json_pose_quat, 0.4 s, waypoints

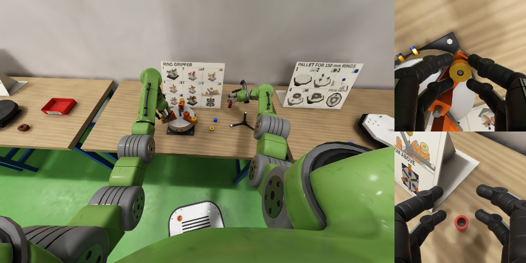R 754 -395 104, 71 34 -62, 42 -91 0, 40, tips 18 -28 147, 18 28 147, -18 28 146, -18 -28 147. L 635 76 134, 0 0 -100, 67 74 0, 16, tips 18 16 146, 18 -16 147, -18 -16 147, -18 17 146. Base. Camera 105 -17 726, 54 -11 -83, -21 -98 0
{"right": {"position": [0.754, -0.395, 0.104], "rotation": [0.096, -0.878, -0.195, -0.427], "gripper": 0.040, "thumb": [0.018, -0.028, 0.147], "index": [0.018, 0.028, 0.147], "middle": [-0.018, 0.028, 0.146], "ring": [-0.018, -0.028, 0.147]}, "left": {"position": [0.635, 0.076, 0.134], "rotation": [0.001, 0.359, 0.933, 0.001], "gripper": 0.016, "thumb": [0.018, 0.016, 0.146], "index": [0.018, -0.016, 0.147], "middle": [-0.018, -0.016, 0.147], "ring": [-0.018, 0.017, 0.146]}, "base": [0.000, 0.000, 0.000]}

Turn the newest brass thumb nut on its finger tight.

{"left": {"position": [0.634, 0.076, 0.131], "rotation": [0.000, 0.309, 0.951, 0.002], "gripper": 0.004, "thumb": [0.018, 0.010, 0.146], "index": [0.018, -0.010, 0.147], "middle": [-0.018, -0.010, 0.147], "ring": [-0.018, 0.010, 0.146]}}
